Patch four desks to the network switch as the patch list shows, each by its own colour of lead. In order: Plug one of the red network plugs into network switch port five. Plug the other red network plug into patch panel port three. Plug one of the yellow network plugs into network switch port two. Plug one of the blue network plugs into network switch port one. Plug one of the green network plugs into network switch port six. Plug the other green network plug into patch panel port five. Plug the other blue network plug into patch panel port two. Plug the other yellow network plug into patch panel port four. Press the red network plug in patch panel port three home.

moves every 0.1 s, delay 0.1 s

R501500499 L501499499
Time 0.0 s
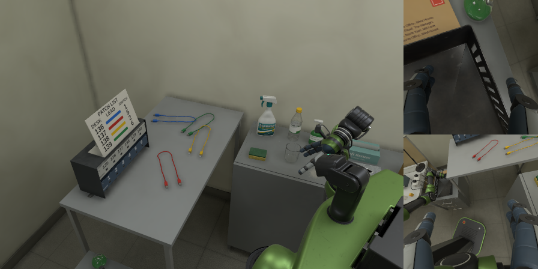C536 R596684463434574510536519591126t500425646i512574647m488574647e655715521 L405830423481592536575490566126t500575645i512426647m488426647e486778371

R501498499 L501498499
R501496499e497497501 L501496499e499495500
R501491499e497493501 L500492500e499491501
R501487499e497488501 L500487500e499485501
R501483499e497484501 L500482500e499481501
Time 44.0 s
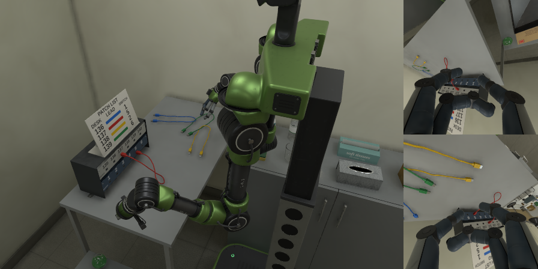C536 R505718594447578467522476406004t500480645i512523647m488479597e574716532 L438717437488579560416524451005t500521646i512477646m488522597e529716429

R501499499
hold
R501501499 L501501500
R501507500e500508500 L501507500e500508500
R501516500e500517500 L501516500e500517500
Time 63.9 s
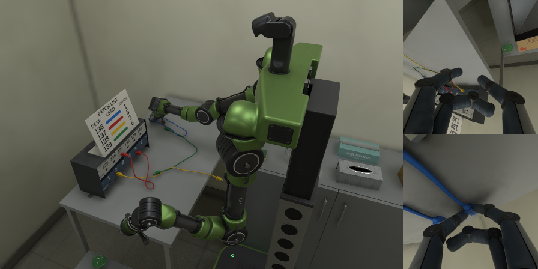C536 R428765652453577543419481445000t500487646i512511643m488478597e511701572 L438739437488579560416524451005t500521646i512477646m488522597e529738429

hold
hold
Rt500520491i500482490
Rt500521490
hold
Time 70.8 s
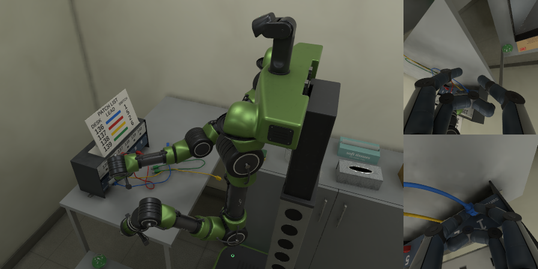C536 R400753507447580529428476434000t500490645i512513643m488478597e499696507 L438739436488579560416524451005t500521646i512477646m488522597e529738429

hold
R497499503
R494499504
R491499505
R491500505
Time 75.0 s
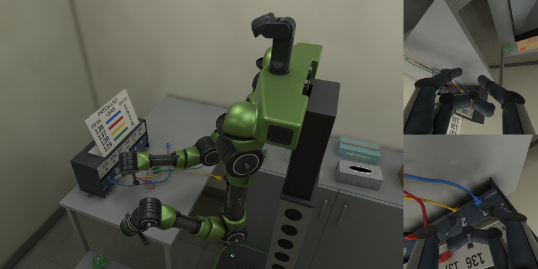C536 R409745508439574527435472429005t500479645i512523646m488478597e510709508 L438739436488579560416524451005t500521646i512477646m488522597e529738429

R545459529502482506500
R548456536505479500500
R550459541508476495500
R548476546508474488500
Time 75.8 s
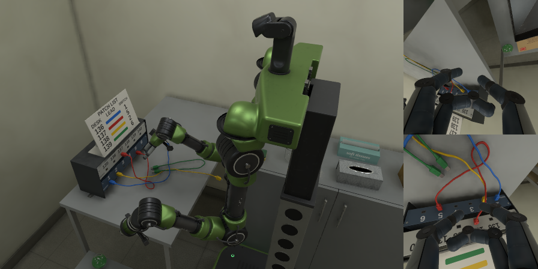C536 R437732532441581499477482404005t500479645i512523646m488478597e536730525 L438739436488579560416524451005t500521646i512477646m488522597e529738429

R525554547501477501500
R521552538501481503500
R516548527501487503500
R509534515500493502500
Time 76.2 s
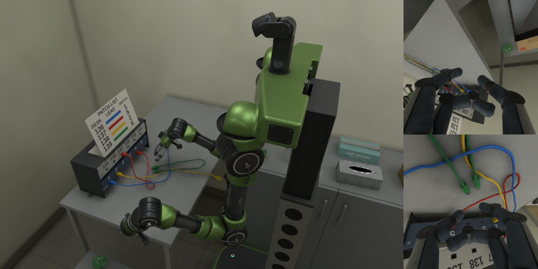C536 R445750547444582484502483402005t500479645i512523646m488478597e553736532 L438739437488579560416524451005t500521646i512477646m488522597e529738429

R505519507
R502506502500499501500
hold
hold
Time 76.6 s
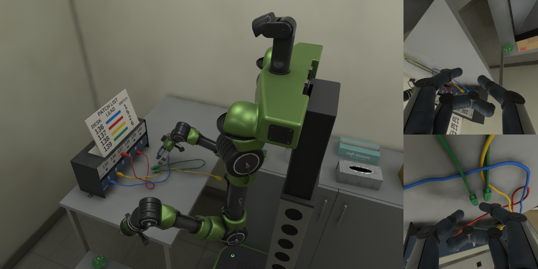C536 R447757549444581482507483402005t500479645i512523646m488478597e560737533 L438739437488579560416524451005t500521646i512477646m488522597e529738429

hold
R502508500500506501500
R503516501501511501500
R503521501500510500500
R502518502500506500500
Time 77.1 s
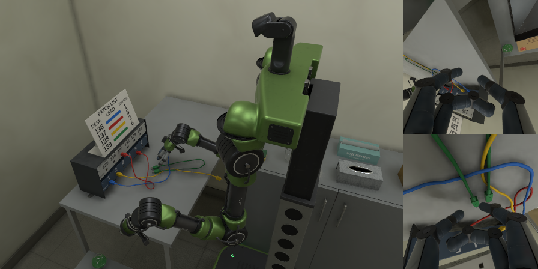C536 R447759550443581485502483401005t500479645i512523646m488478597e561737532 L438739437488579560416524451005t500521646i512477646m488522597e529738429

R500512505
R498506509
R496502512
R496500512
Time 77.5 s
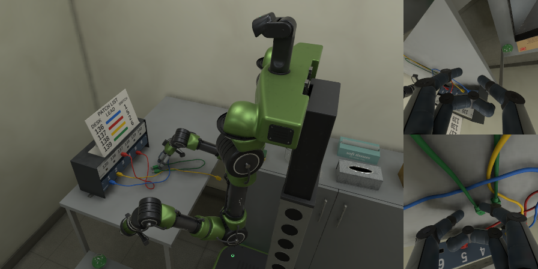C536 R447764551442581488496483402005t500479645i512523646m488478597e562738532 L438739437488579560416524451005t500521646i512477646m488522597e529738429

R498500509
hold
hold
hold
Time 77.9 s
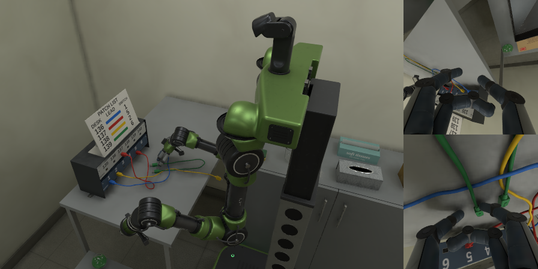C536 R446764554442581488497483402004t500480645i512523646m488478597e560737533 L438739437488579560416524451005t500521646i512477646m488522597e529738429

R501499500t500500501
Rt500499501
R500499500
hold
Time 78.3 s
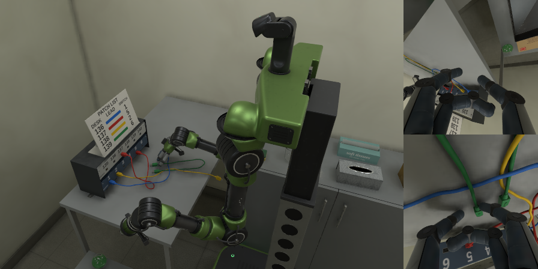C536 R446764554442581488497483402004t500480646i512523646m488478597e560737533 L438739437488579560416524451005t500521646i512477646m488522597e529738429

hold
Rt500499500
Rt500499499
hold
Rt500500499
R501500498500501500500
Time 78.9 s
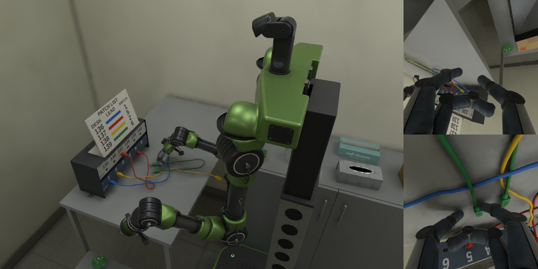C536 R445764554442581488497483402005t500478645i512523646m488478597e560737533 L438739437488579560416524451005t500521646i512477646m488522597e529738429

R500500493500508500500t500501500
R499499488500514500500
R496499488500514500500t500501501
R493500491500510500500
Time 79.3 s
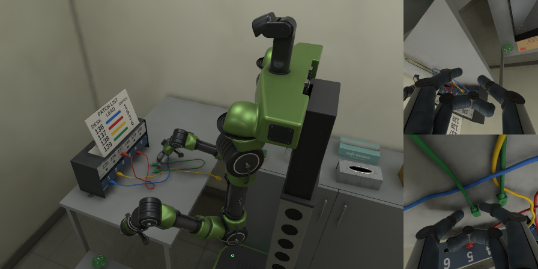C536 R445764552441581494487483402005t500479645i512523646m488478597e559737532 L438739437488579560416524451005t500521646i512477646m488522597e529738429

R490501495
R489502497
R492502498t500499500
Rt500497500
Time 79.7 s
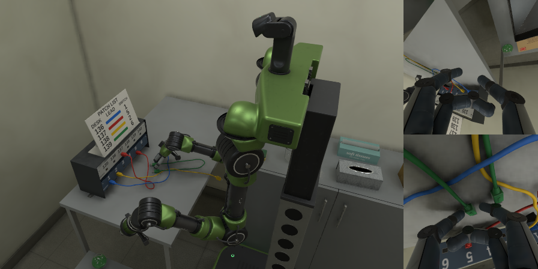C536 R441764550441581498481483403003t500481645i512523646m488478597e555736532 L438739437488579560416524451005t500521646i512477646m488522597e529738429

Rt500496500
Rt500495500
Rt500494501
Rt500494502
Rt500497501i500487499
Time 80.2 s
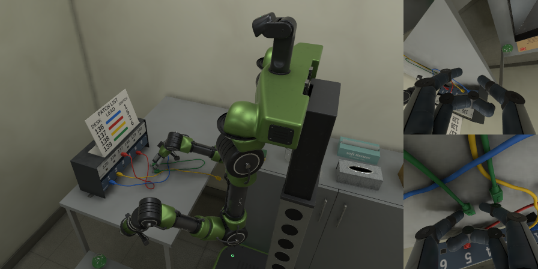C536 R441765550441581498481483403005t500479644i512523646m488478597e554736532 L438739436488579560416524451005t500521646i512477646m488522597e529738429

R501501501t500505501i500480493
Rt500519496i500480492
Rt500520495i500481491
Ri500482490
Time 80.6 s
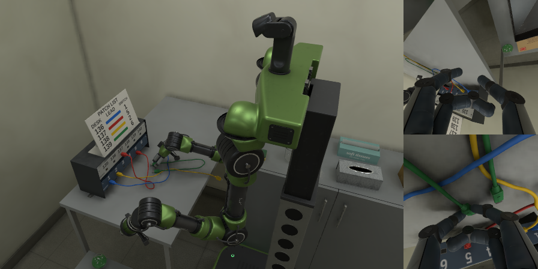C536 R441765550441581498481483403000t500485645i512509642m488478597e554736532 L438739437488579560416524451005t500521646i512477646m488522597e529738429

Ri500482490
hold
hold
hold
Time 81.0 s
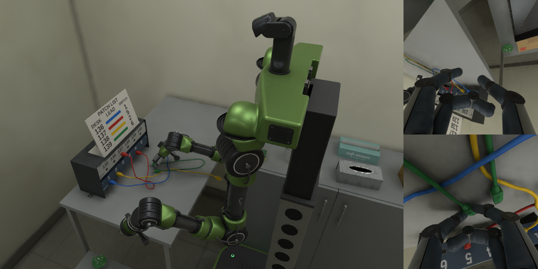C536 R441765550441581498481483403000t500486645i512510642m488478597e554736532 L438739437488579560416524451005t500521646i512477646m488522597e529738429

hold
Rt500516496
Rt500520493
hold
Ri500480489
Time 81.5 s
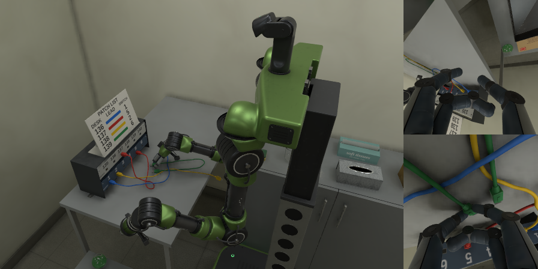C536 R441765550441581498481483403000t500488646i512511642m488478597e554736532 L438739437488579560416524451005t500521646i512477646m488522597e529738429

hold
hold
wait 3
R501486500
R501470501
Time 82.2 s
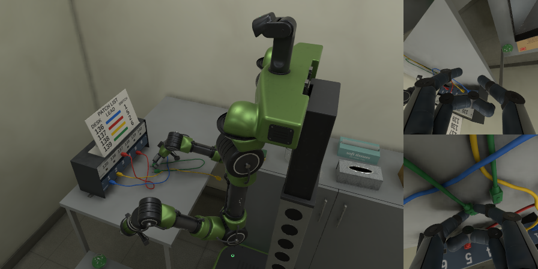C536 R441765550441581498481483403000t500489645i512512643m488478597e554736532 L438739437488579560416524451005t500521646i512477646m488522597e529738429

R501453504500504500500
R501448508500509500500
R502457516499518500500
R502472523498527499500
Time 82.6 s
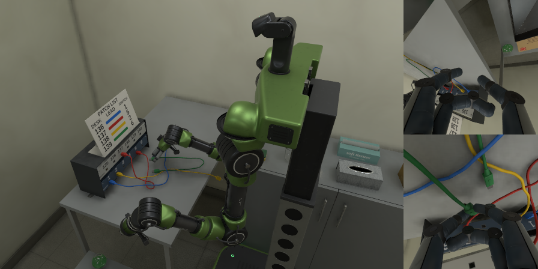C536 R441753551441581500477483404000t500489646i512512643m488478597e550735532 L438739437488579560416524451005t500521646i512477646m488522597e529738429

R501486528498533499500
R499496530498535499500
R495506532498533500500
R490516533499529500500
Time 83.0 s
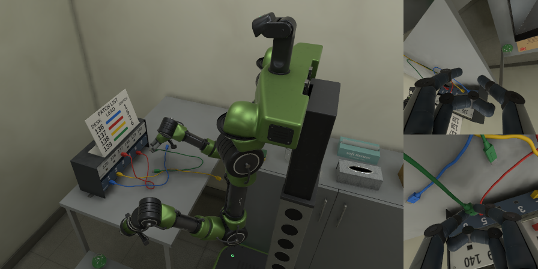C536 R441746560445581517447481417000t500489646i512512643m488478597e541732532 L438739437488579560416524451005t500521646i512477646m488522597e529738429

R485520528499519500500
R482520519
R486514510
R493507504500501500500
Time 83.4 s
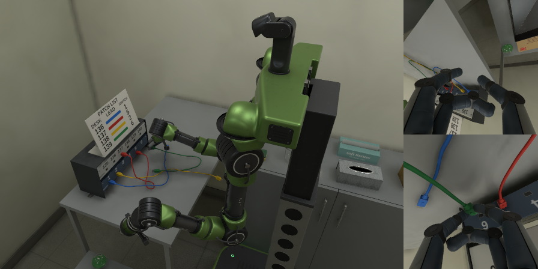C536 R437752570451582530427480434000t500489646i512512643m488478597e533729535 L438739437488579560416524451005t500521646i512477646m488522597e529738429

hold
R501499500
hold
hold
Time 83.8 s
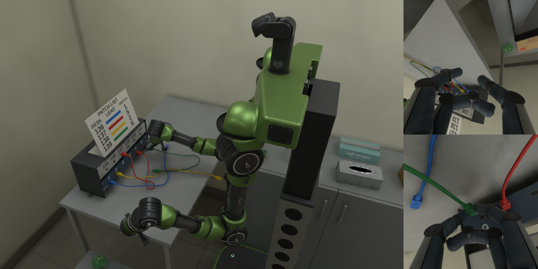C536 R435753571451582530427480435000t500489646i512512643m488478597e532728535 L438739437488579560416524451005t500521646i512477646m488522597e529738429

R498499502501499502500
R494498503503499503500
R491497504503499503500
R490497504503500502500
R490498504502500502500
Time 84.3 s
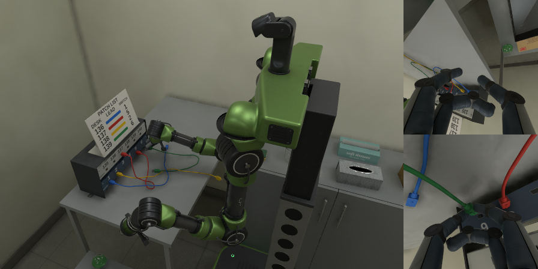C536 R433753572449580532428480434000t500489646i512512643m488478597e532728535 L438739437488579560416524451005t500521646i512477646m488522597e529738429

R491499504
R492499504
R494498503
R496499502
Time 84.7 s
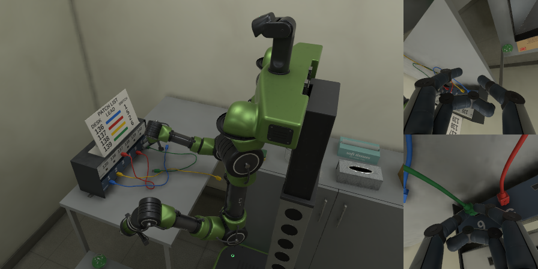C536 R429753573448579533428481433000t500489646i512512643m488478597e529727535 L438739437488579560416524451005t500521646i512477646m488522597e529738429

hold
hold
hold
R498499502
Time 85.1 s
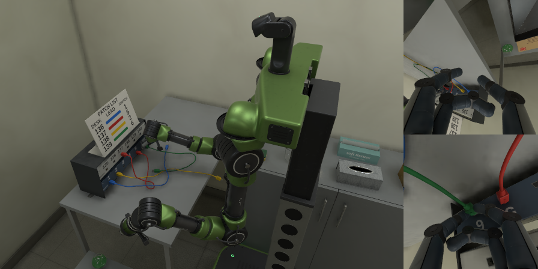C536 R428753574448579533428480433000t500489646i512512643m488478597e528726535 L438739437488579560416524451005t500521646i512477646m488522597e529738429

R494499503
R492499504
R490499505
R490499505
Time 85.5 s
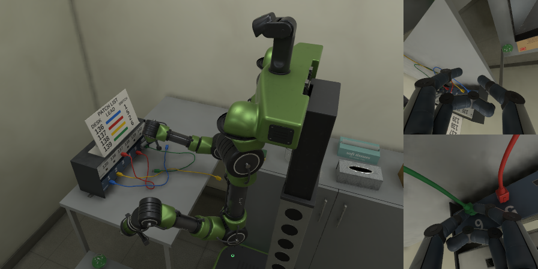C536 R427753574448579533428481433000t500489646i512512643m488478597e527725536 L438739436488579560416524451005t500521646i512477646m488522597e529738429

R490499505
R490499505
R492499504
R500499501
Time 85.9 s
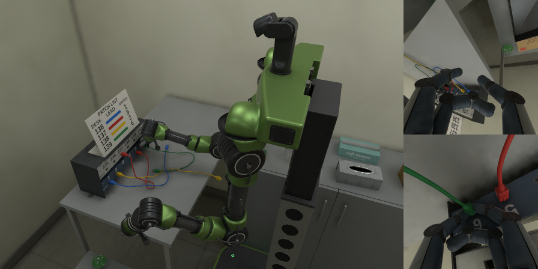C536 R425753575448579533428481433000t500488646i512512642m488478597e525724536 L438739436488579560416524451005t500521646i512477646m488522597e529738429

R505499499
R506499499
hold
hold
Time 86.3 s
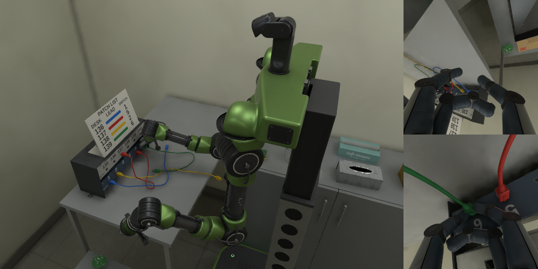C536 R425753575448579533428480433000t500489646i512512643m488478597e526725536 L437739437488579560416524451005t500521646i512477646m488522597e529738429

hold
Rt500500498i500498497
Rt500486499i500509498
Rt500489497
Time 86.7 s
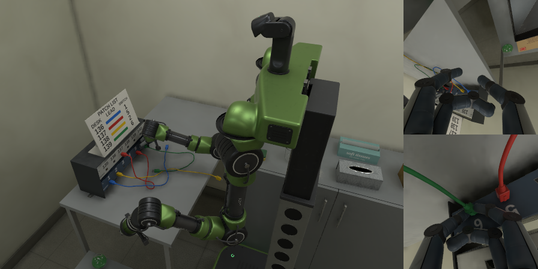C536 R426753575448578533428480433000t500488645i512513642m488478597e526725536 L438739437488579560416524451005t500521646i512477646m488522597e529738429

Rt500489497i500509497
Rt500495500i500510502
Rt500499502i500504504
Rt500502503i500498504
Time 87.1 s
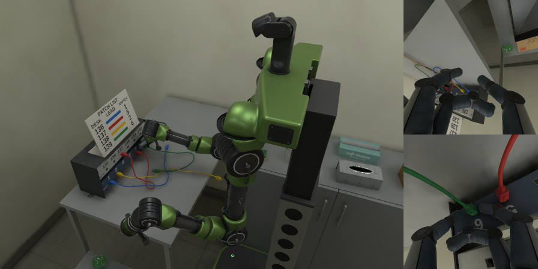C536 R426753574448579533428480433008t500476643i512524641m488478597e527725536 L438739436488579560416524451005t500521646i512477646m488522597e529738429

R501499500i500497503
Ri500498503
hold
Rt500501500
hold
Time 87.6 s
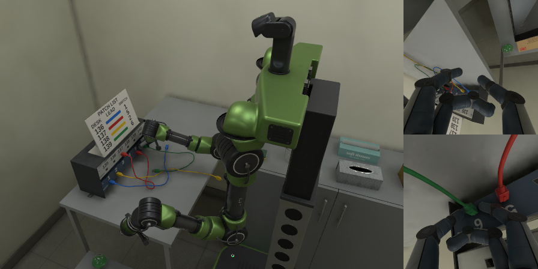C536 R426753574448579533428480433005t500479646i512523647m488478597e527725536 L438739437488579560416524451005t500521646i512477646m488522597e529738429

hold
R510494495500499500500
R520488488500497499500
R530486475500492497500
R534488463499486496500
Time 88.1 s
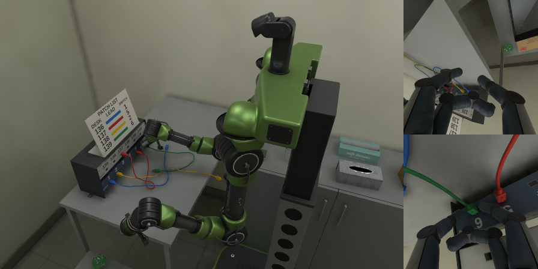C536 R430750572448579532429481432004t500479646i512523647m488478597e529726535 L438739437488579560416524451005t500521646i512477646m488522597e529738429

R533495452499480495500
R529501446499475495500
R525507444499473495500
R522512447499473496500
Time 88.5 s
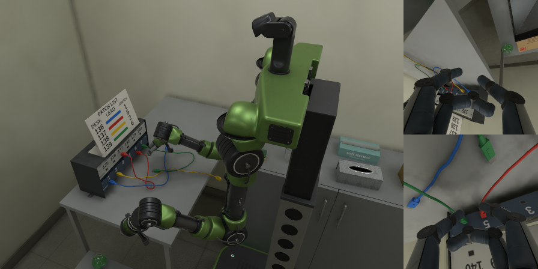C536 R440749556446582519446484417004t500479646i512523647m488478597e539732531 L438739436488579560416524451005t500521646i512477646m488522597e529738429

R518518457499478498500
R513521470500485499500
R508517484500492500500
R504509494500496500500
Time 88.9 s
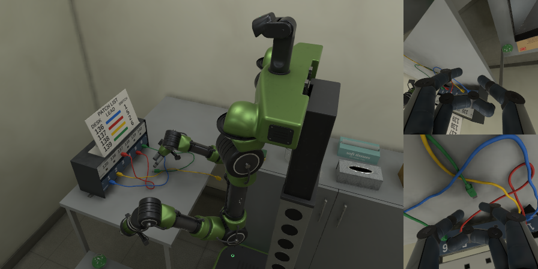C536 R445755541446584506467485407004t500479646i512523647m488478597e550735529 L438739437488579560416524451005t500521646i512477646m488522597e529738429

hold
R501500500
hold
hold
R501510499500501500500
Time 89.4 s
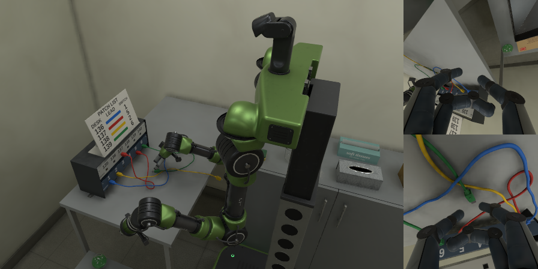C536 R445757540446584504469485406004t500479646i512523647m488478597e551736529 L438739437488579560416524451005t500521646i512477646m488522597e529738429

R501520499499502500500
R502524497
R501519496
R501511497500501500500
